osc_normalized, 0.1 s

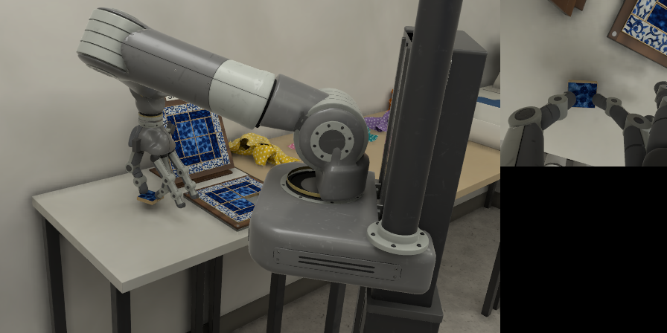R 495 -343 854, 0 0 -100, -95 31 0, 26, tips 0 -25 176, 30 112 167, 0 24 178, -30 112 167. Base. Camera 53 917 1482, 14 -91 -39, -98 -17 6

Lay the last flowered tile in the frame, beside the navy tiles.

[-0.147, -0.059, 0.010, -0.001, -0.003, 0.179, 0.86, 0.000, 0.000, 0.000, 0.000, 0.000, 0.000, 0.000, 0.000, 0.000, 0.000, 0.000, 0.000, 0.000, 0.000, 0.000]
